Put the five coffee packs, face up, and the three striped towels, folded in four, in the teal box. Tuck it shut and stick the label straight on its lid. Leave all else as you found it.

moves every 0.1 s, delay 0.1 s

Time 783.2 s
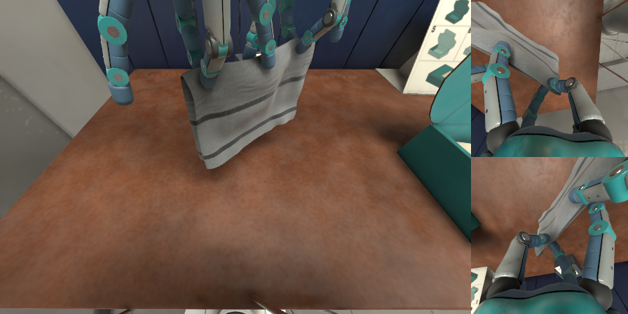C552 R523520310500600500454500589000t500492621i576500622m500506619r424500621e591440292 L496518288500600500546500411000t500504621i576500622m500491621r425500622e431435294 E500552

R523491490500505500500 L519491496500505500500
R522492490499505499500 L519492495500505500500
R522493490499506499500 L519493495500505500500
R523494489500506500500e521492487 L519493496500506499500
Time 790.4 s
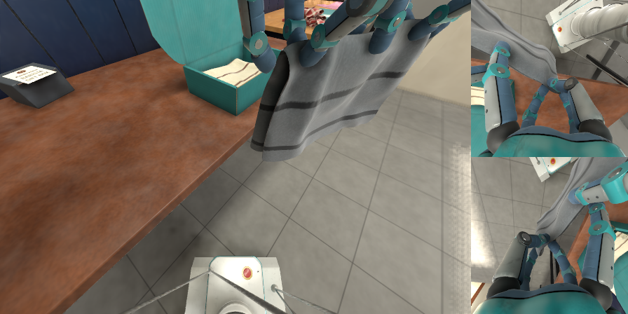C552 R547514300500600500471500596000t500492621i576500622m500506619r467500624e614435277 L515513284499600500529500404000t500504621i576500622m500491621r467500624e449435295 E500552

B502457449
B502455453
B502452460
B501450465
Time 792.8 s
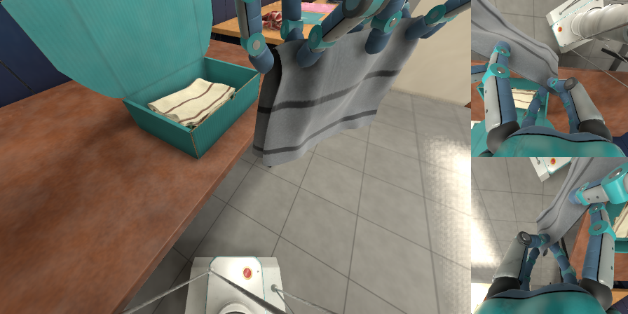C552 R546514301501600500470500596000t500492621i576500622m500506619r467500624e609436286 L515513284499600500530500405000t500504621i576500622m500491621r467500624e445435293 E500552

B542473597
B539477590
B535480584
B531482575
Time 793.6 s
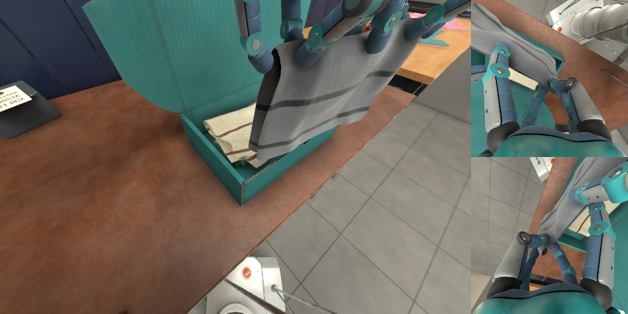C552 R546514301501600500470500596000t500492621i576500622m500506619r467500624e611435281 L514513284499600500530500405000t500504621i576500622m500491621r467500624e446435292 E500552

R500498497 L500498498500501500500
hold
hold
hold
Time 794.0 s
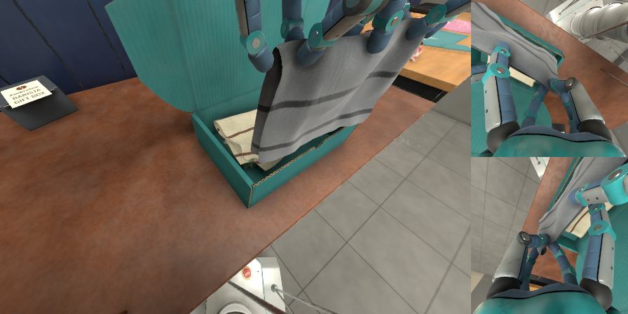C552 R546514300501600500470500596000t500492621i576500622m500506619r467500624e611435280 L515513284499600500529500404000t500504621i576500622m500491621r467500624e447435293 E500552

B500500500
hold
hold
hold
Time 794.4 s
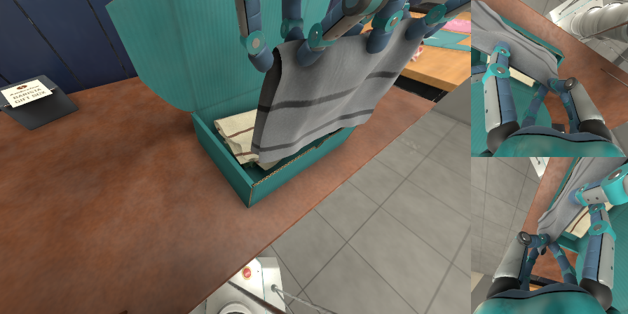C552 R546514301501600500470500596000t500492621i576500622m500506619r467500624e611435280 L515513284499600500529500404000t500504621i576500622m500491621r467500624e447435293 E500552

R500499500
hold
hold
hold
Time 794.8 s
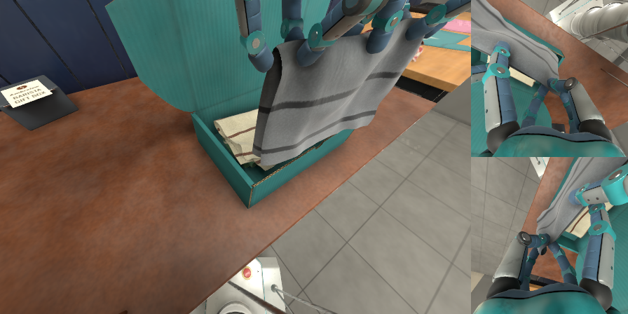C552 R546514300501600500470500596000t500492621i576500622m500506619r467500624e612435280 L515513284499600499529500404000t500504621i576500622m500491621r467500624e447435293 E500552

hold
hold
hold
hold
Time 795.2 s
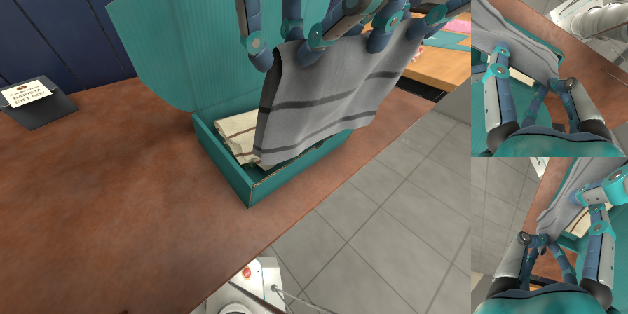C552 R546514300501600500470500596000t500492621i576500622m500506619r467500624e612435280 L515513284499600499529500404000t500504621i576500622m500491621r467500624e447435293 E500552

hold
hold
hold
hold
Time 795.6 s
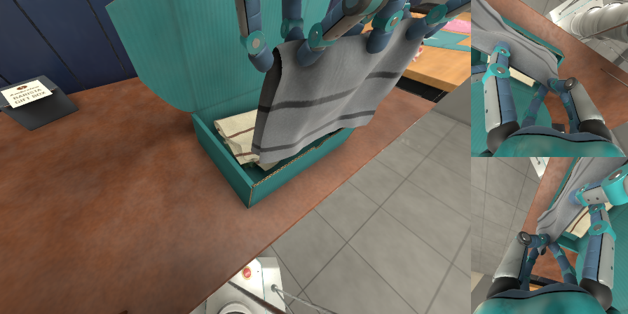C552 R546514300501600500470500596000t500492621i576500622m500506619r467500624e612435280 L515513284499600500529500404000t500504621i576500622m500491621r467500624e447435293 E500552

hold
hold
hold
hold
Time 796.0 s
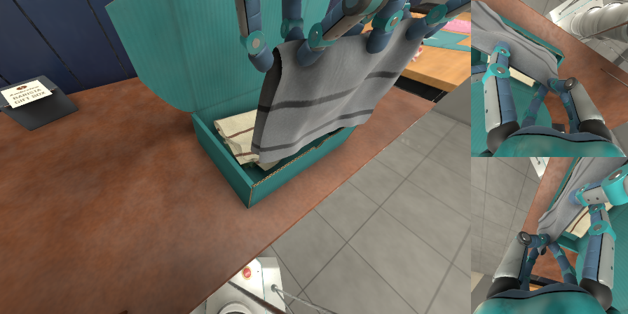C552 R546514300501600500470500596000t500492621i576500622m500506619r467500624e612435280 L515513284499600500529500404000t500504621i576500622m500491621r467500624e447435293 E500552

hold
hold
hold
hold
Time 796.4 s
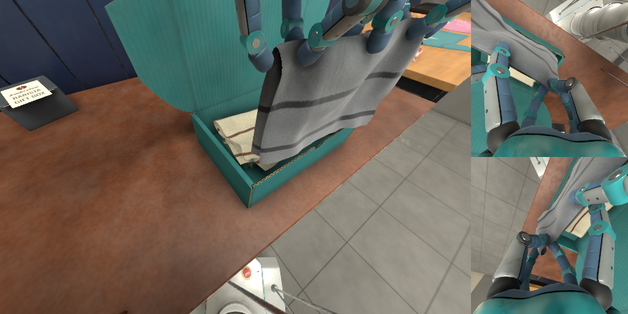C552 R546514300501600500470500596000t500492621i576500622m500506619r467500624e612435280 L515513284499600500529500404000t500504621i576500622m500491621r467500624e447435293 E500552

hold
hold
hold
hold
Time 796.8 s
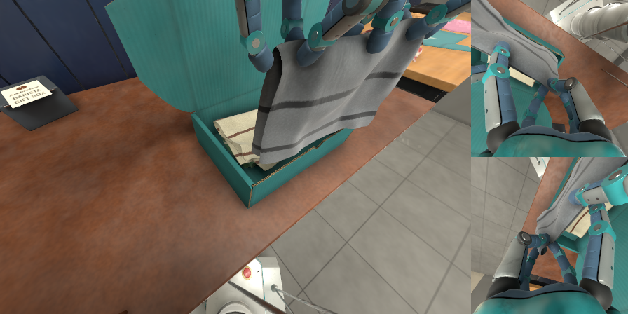C552 R546514300501600500470500596000t500492621i576500622m500506619r467500624e612435280 L515513284499600500529500404000t500504621i576500622m500491621r467500624e447435293 E500552

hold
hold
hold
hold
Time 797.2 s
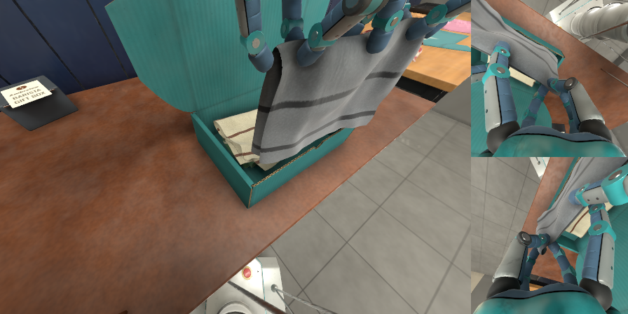C552 R546514300501600500470500596000t500492621i576500622m500506619r467500624e612435280 L515513284499600500529500404000t500504621i576500622m500491621r467500624e447435293 E500552

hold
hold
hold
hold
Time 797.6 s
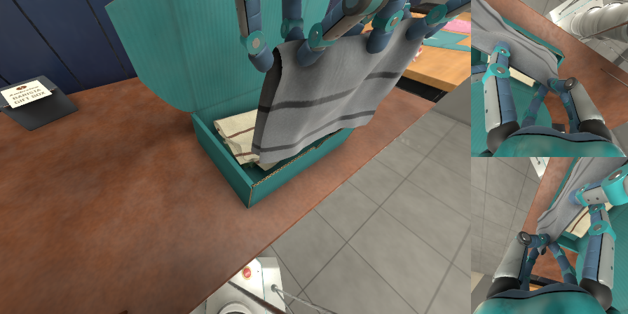C552 R546514300501600500470500596000t500492621i576500622m500506619r467500624e612435280 L515513284499600500529500404000t500504621i576500622m500491621r467500624e447435293 E500552

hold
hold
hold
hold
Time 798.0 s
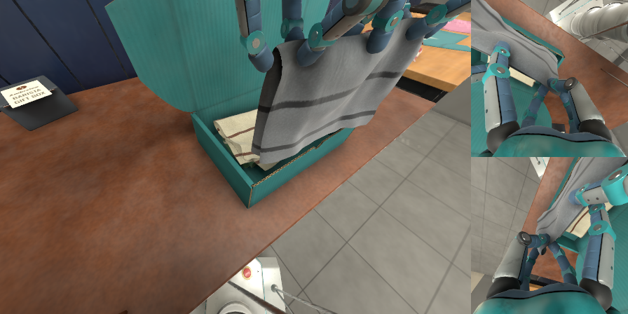C552 R546514300501600500470500596000t500492621i576500622m500506619r467500624e612435280 L515513284499600500529500404000t500504621i576500622m500491621r467500624e447435293 E500552

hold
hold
R502499498499499499500 L502499497499499499500
R504499497497499498500 L505499495497499498500
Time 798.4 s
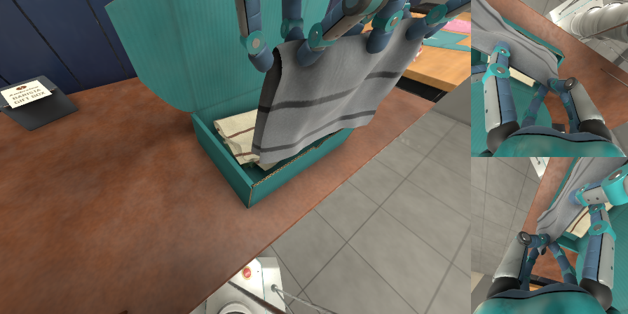C552 R546514300501600500470500595000t500492621i576500622m500506619r467500624e612435280 L515513284500600499529499404000t500504621i576500622m500491621r467500624e447436293 E500552

R506499495495498497500 L508499493495498497500
R508499494494498497500 L510499492494498496500
R510500494493498496500 L512500490493497495500
R512501493492497495500 L513501489492496495500
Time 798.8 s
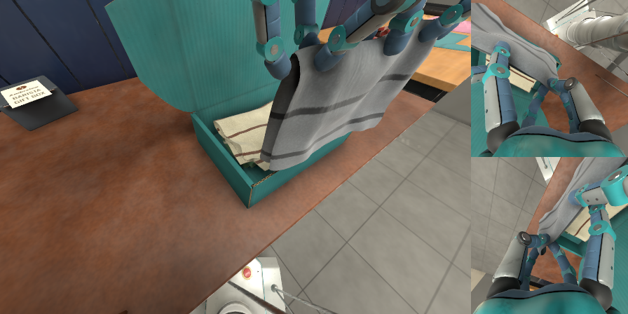C552 R549514298505600492468509594000t500492621i576500622m500506619r467500624e612436280 L519513281505600491532490406000t500504621i576500622m500491621r467500624e447439294 E500552

R512502492491496495500 L514502488492497495500
R512503492491497495500 L514503488492497494500
R512505492491497494500 L513505489491497494500
R511507493492497494500 L512507489492497494500
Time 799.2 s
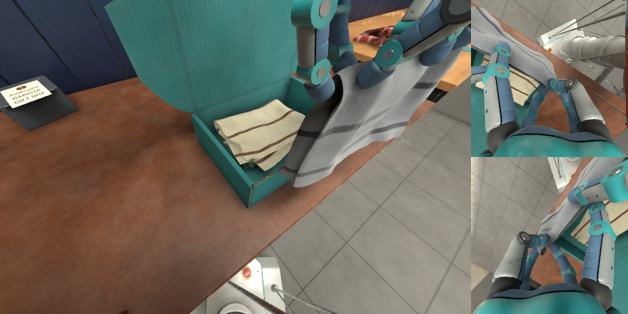C552 R555516295514597479464524590000t500492621i576500622m500506619r467500624e611438281 L525515276514597479535476410000t500504621i576500622m500491621r467500624e448446296 E500552

R508512494494498496500 L509513491494498495500
R505518495495499497500 L506518493495499497500
R502521496497500498500 L503520496496499498500
R501521498498500499500 L501521498
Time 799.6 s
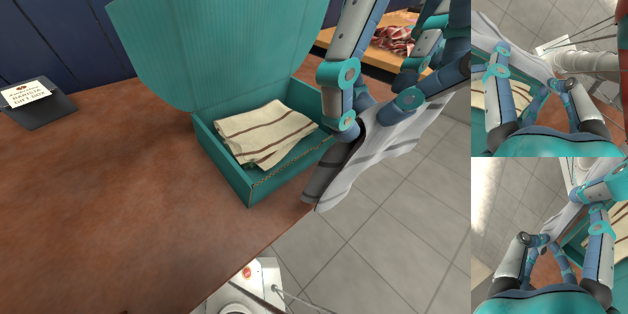C552 R558523292520593471464535586000t500492621i576500622m500505619r467500624e610443284 L529522272520593471536465413000t500504621i576500622m500491621r467500624e448454297 E500552

R501522499499500499500e496511506 L500522498499500499500
R500521499e495510506 L500521499
R496517504501500501500e494509506 L497518504502500501500
R493512509503500502500e494508505 L493513509503500502500
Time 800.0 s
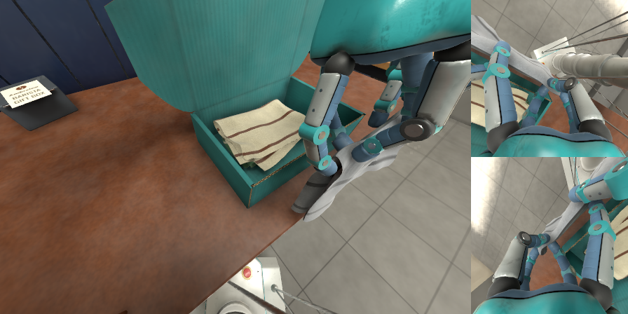C552 R558533292521593469464536586000t500492621i576500622m500505619r467500624e607448287 L529531272521593469536463414000t500504621i576500622m500491621r467500624e449460297 E500552

R490506514505500503500 L490507513504500503500
R488502517505500503500 L488502517505500503500
R487500518506500504500 L487500518506500504500
R487500517507500504500 L487501517506500504500
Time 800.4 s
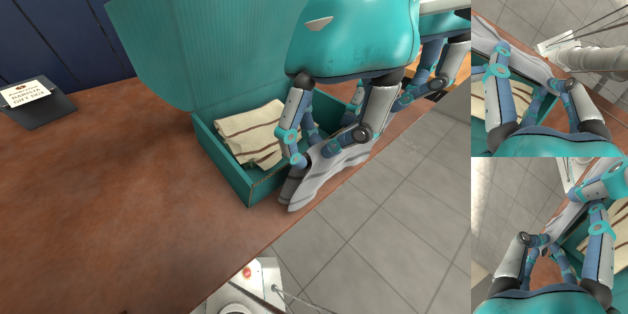C552 R554536299517595475463529588000t500492621i576500622m500505619r467500624e605449289 L524534279517595476537471412000t500504621i576500622m500491621r467500624e447458298 E500552

R488501517507500505500 L488501517507500504500
R488501518507500505500 L487501518507500505500e500488499
R487502517507500505500 L487502517507500506500
R487504516508500505500 L488504517508500506500
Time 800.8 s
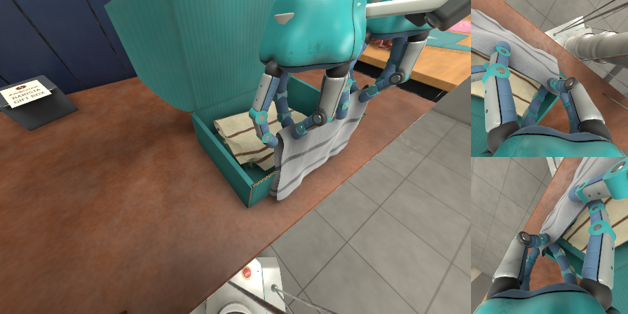C552 R548537308510598486461517591000t500492621i576500622m500505619r467500624e603451290 L518536287510598485539483410000t500504621i576500622m500491621r467500624e446454297 E500552

R488506516508500506500 L488506516509500506500
R489506516509500506500 L489506515509500506500
R490506514509500506500 L490507514509500506500
R491507512509500506500 L490507513509500506500
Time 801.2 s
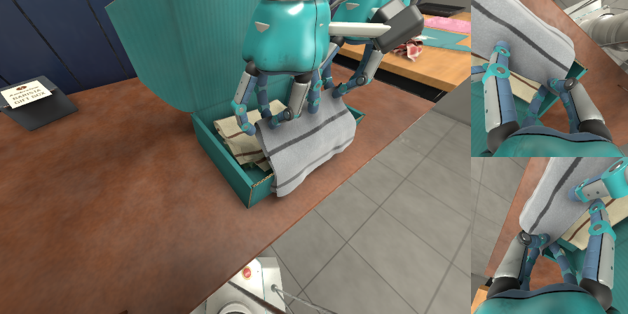C552 R542540315501600498460502592000t500492621i576500622m500506619r467500624e602454291 L513539295501600499540498408000t500504621i576500622m500491621r467500624e449451296 E500552

R492506510508500506500 L492506510508500505500
R494505508507499505500 L494505508506500504500
R496503506505499503500 L495504506505500503500
R497502504503500502500 L497502503504500503500
